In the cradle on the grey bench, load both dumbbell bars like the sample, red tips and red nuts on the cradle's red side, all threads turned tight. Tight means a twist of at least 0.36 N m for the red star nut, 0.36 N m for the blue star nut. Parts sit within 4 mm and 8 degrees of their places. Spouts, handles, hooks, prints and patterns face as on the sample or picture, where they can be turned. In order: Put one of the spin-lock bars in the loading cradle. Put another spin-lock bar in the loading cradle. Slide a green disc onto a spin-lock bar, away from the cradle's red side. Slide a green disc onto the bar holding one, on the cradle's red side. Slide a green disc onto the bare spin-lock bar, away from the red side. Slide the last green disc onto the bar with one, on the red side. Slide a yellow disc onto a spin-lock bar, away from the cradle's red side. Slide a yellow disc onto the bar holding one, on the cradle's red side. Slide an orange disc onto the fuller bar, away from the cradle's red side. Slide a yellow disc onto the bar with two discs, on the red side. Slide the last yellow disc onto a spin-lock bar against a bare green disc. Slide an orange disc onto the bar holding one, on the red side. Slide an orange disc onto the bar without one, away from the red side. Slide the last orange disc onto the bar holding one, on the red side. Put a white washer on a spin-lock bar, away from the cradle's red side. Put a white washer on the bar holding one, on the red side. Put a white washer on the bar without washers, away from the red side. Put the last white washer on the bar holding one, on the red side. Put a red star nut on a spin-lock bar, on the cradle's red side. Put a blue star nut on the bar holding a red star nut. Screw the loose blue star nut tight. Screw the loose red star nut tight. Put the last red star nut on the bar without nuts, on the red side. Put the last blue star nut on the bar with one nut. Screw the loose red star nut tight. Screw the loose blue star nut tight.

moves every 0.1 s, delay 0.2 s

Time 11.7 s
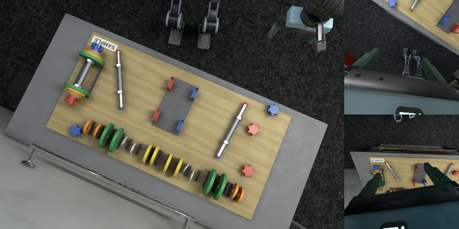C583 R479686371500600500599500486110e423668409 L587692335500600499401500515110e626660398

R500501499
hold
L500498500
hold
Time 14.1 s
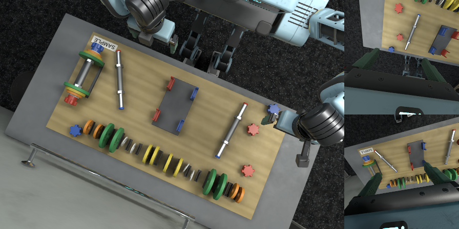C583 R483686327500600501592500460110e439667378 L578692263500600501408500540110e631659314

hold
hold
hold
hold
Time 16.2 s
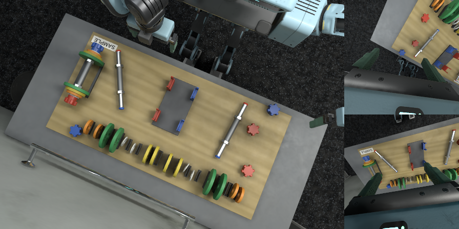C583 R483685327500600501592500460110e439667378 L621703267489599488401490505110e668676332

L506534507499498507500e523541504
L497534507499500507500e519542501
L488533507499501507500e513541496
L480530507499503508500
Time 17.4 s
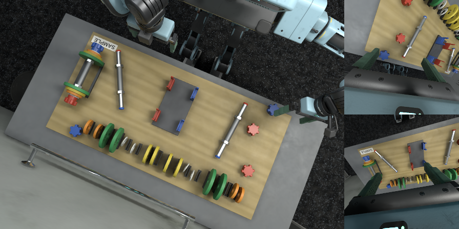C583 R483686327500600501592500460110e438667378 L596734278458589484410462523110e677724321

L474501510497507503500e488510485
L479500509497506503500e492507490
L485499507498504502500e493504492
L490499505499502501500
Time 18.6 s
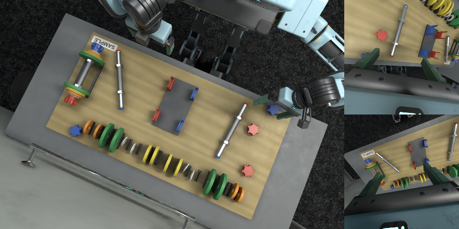C583 R480690327500600501582501443092e435669380 L581736283454588487415461537094e666731308

R475542498499541500470e480515515 L485519491509504487469e468500474
R475543498499542500500e478522510 L485520491509505486500e470494477
R475543498500542500500 L486521491510505485500e470491479
R475542498500542500500 L485521490510505485500e471489481
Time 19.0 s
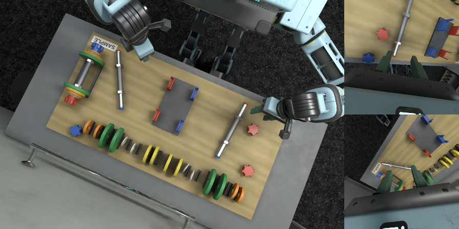C583 R469709326500600501535501406047e426676386 L575744279472596502412473538048e652732297

R475542498499542500500e483522510 L485520490510505486500e469489482
R475543498499542500500e483527508 L485519490510505486500e467488484
R475543498500542500500e486523508 L485519490510505486500e466487485
R475543498500542500500e489518509 L486519490510505486500e465487487
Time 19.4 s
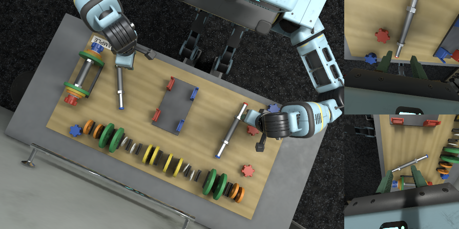C583 R458728325500600500471501404047e419685390 L568753274495598520410487542048e638727288

R475542498499542500500e490516510 L487518490510505487500e464487489
R475542498499541500500e491516508 L489516492508504489500e468489492
R476543498499541500500e493516506 L491514494506503492500e474491495
R477541498499540500500e494515505 L495511496503502496500e485494497
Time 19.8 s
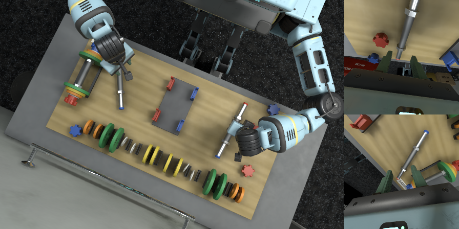C583 R447747324500600501420501440047e414693394 L562760270515593534412498547048e623722284

R478537498500537500500e495514503 L499507498e496496499
R486528499500525500500e497509501 L500503500500500500500
R493519500500512500500e498506501
R497509500499504501500
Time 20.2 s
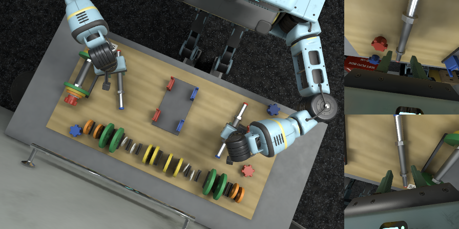C583 R439763324500600501401501489047e412699395 L561764269520591536413500549048e619720283

hold
R500499500500500500500
hold
R501501500 L500501500
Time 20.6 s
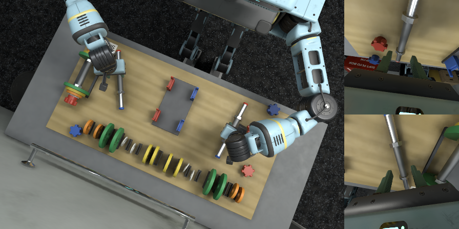C583 R438765324500600500400500492047e412700395 L561764269520591536413499549048e619720283

R502504500 L500503500
R503509500 L500508499e500497500
R502520500501500499500 L500520499e500495500
R500531500 L500531500e500498500
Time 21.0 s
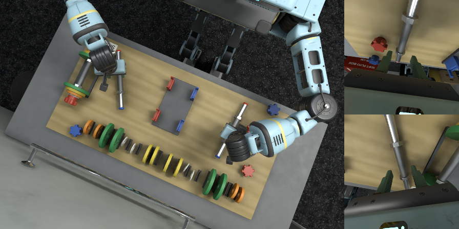C583 R438767324500600500400500492047e412700395 L561766269520591536413500549048e619720283

R499537500500500500500 L500537500e500507500
R500535500 L500535500e499512500
R501524500 L500524500
R500512500 L500512500
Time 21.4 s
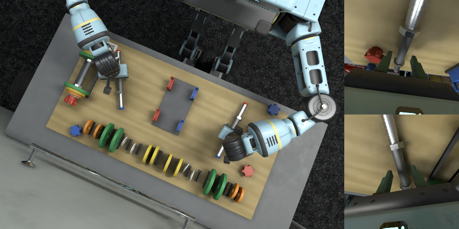C583 R438782324501600501400501493047e412706392 L561780269520591537413500549048e619722283

R500505500 L500505500
R500501500
hold
R500499500500500500460 L500500500500500500460
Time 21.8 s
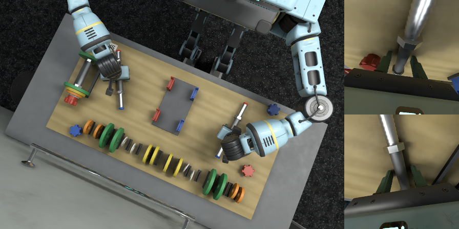C583 R439785324501600501400501493047e411707392 L561784269520591537413499549048e618724283

R500499500500500500460 L500500500500500500460
R500500500500500500460 L500500500500500500460
L500500500500500500467
hold
R500500500500500500466
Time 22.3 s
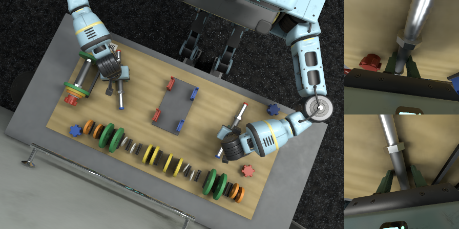C583 R439785324501600501400501492034e411707392 L561784269520591536413500549025e618724283

hold
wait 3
L500492500
L499483500499498500500
L491470500498493500500
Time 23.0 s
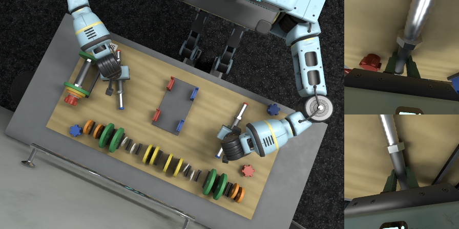C583 R439785324501600501400501492024e411707392 L561783269520591537413500549024e618723283

L481460502496486500500
L470458503494478500500
L463461505494471501500e487479499
L458466506495468501500e485480500
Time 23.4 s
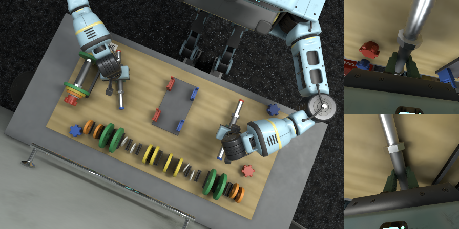C583 R439785324501600501400501492024e411707392 L553769269512593534404502528024e617717283

L455470506495468501500e481484500
L451475507497468502500e477487500
L450480507499468502500e476490501
L449483507500468502500e475490502
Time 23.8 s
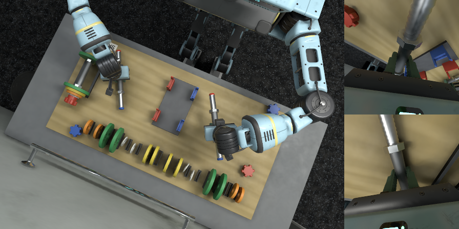C583 R439785324501600501400501492024e411707392 L534757272494595529402501478024e609710282

L448487507501468503500e474491503
L447491507502467504500e473494503
L448496507503467504500e473496504
L451504506505469504500e474501504
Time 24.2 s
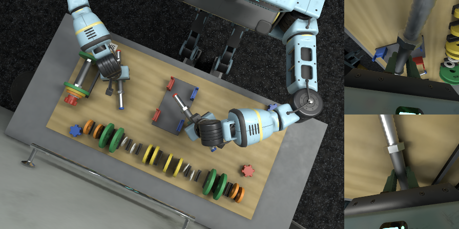C583 R439785324501600501400501492024e411707392 L510753275477595523426498433024e597707283

L456510506505473505500e477505503
L471513503504482504500e486508502
L487511501502492502500e495505501
L497505499500497501500
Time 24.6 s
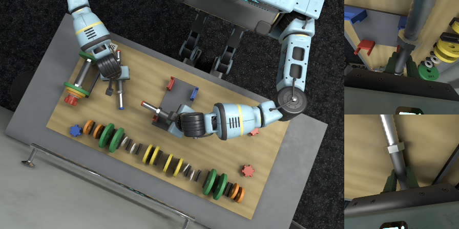C583 R439785324501600501400501492024e411708392 L492757278464591518457500410024e587709285

hold
hold
hold
L500501500500500501500
L500506499
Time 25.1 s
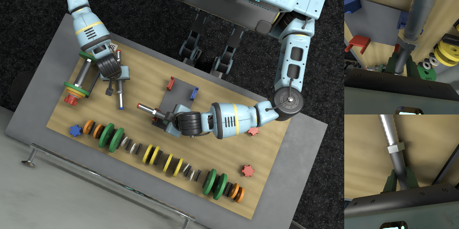C583 R439785324501600501400501492024e411707392 L491760278463591517460500408024e587710285

L500511500
L500512500
L501514501
L501514500
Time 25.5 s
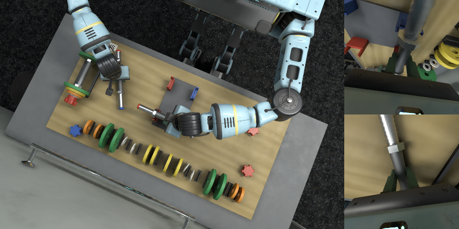C583 R439785324501600501400501492024e411707392 L491764277462591517460500408024e587713284

L501509500
L500503500
hold
L501497500
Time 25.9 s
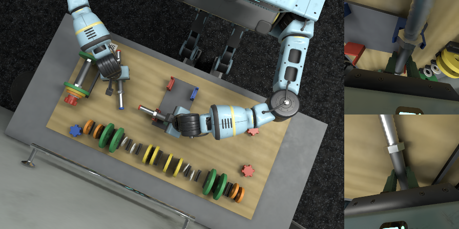C583 R439785324501600501400501492024e411707392 L491770277462591517460500408024e587716284

hold
hold
L500500500500500500516
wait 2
L501502500500500500500
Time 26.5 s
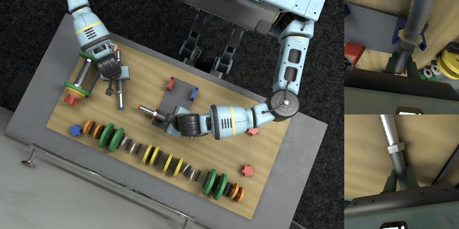C583 R439785324501600501400501492024e411707392 L490770277462591516460500408030e587716284

R500499499 L500500501
R500492499 L500493501
R501483499500499500500 L501483499499501500500
R509470498499495500500 L509476490496506500500
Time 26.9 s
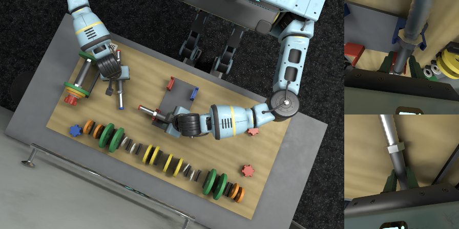C583 R439785324501600501400501492024e411707392 L491770278462591516460500408040e587716284

R518458497499490500500 L519473481491512500483e511483499
R529455495500485500500 L528479470486519499500e517483499
R536459493500481500500 L535488462483525498500
R542468492500479500500 L538494458483527497500
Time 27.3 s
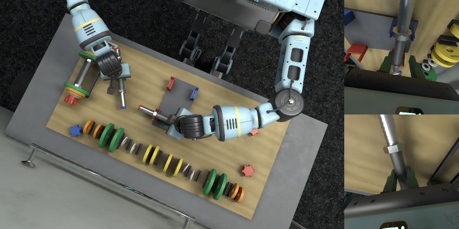C583 R443773323501600501402501482024e413701390 L496759272464592512448491415030e592709284

R545474491500478500500e515484475 L537493458483527496500
R548481491500478500500e518485471 L538494458483528495500
R550485491499479500500e520487470 L538495458483529494500
R551489491499480500500e523489468 L538495458484529493500
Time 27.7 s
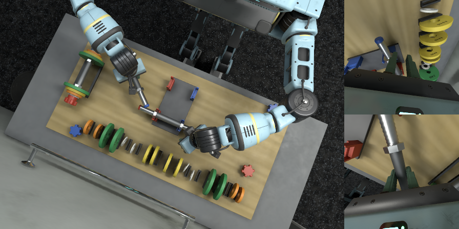C583 R462761320500600502413501450024e419695380 L512756253471596501418476447023e600708283

R551492491500480500500e525492467 L538495458485528492500
R551494490500479500500e527496466 L538495458485528491500
R551495491500480499500e529496468 L538495458486529490500
R550496492500481499500e532496469 L537495459487528489500
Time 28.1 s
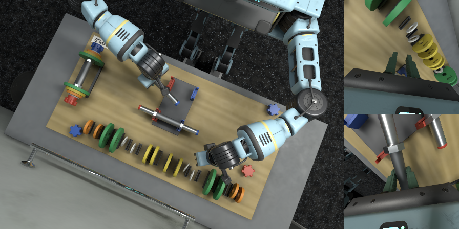C583 R484758316500600501433501425024e430692365 L529754235480597489403479493023e605707283

R545497492499482500500e530498473 L534496462488526490500
R531501494499488500500e521502481 L524500472492519492500
R514505497500494500500e510504490 L513504484496511495500
R503504499e502503497 L504504493
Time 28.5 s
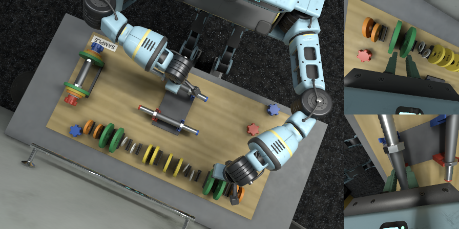C583 R505759312500600501457501410024e443692353 L545753217487597477406496534023e607706283

Re500500500 L501501498499501499500
R500496501 L500500501499500500500
L500499501
hold
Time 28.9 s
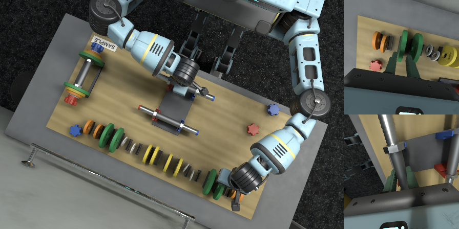C583 R507761311500600501460501408024e443693352 L547754214489596476409500541023e607707283

hold
R499500501 L499503499
R498505502 L499507498
R498510502 L498516496
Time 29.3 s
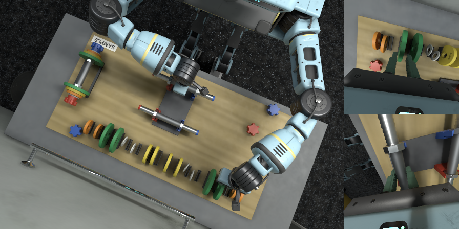C583 R507761312500600501460501408024e443693352 L547754214489596476409500540023e606707283

R500513501e500505498 L498522495
R501514500e501506497 L498518496
R501513500e501506497 L499510497500499500477
R500508500e499504499
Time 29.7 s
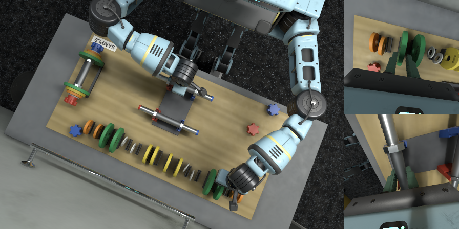C583 R507768312500600501460501408024e443696351 L546762212489596476409499540023e604711282

R500502500e499501500
R500498500e500500500
Re499499501
R500497500500500500500
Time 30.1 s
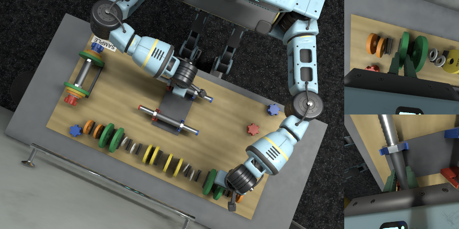C583 R507772312500600501460501408024e443698350 L546763212489596476408500540013e604712282

hold
hold
R500500500500500500516
hold
hold
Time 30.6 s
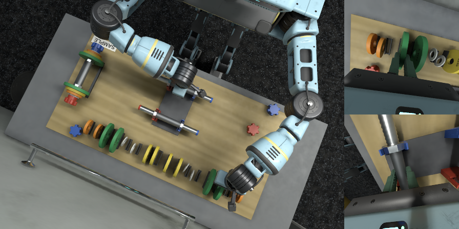C583 R507772312500600501460501408026e443698350 L546763212489596476408500540013e604712282

hold
R500497501 L500497500
R500489501 L500492500
R495480498499503500500 L501483502
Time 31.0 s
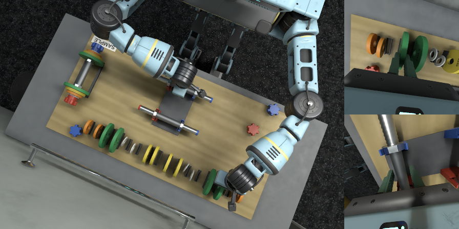C583 R507772312500600501460501408040e443698350 L546763212489596476408499540013e604712282

R486474493498508501500e496483510 L502472506
R475477487497515501483 L506465514498500501500
R463486480496521501500 L510467523e531480504
R456493476496525501500 L512471529e533482505
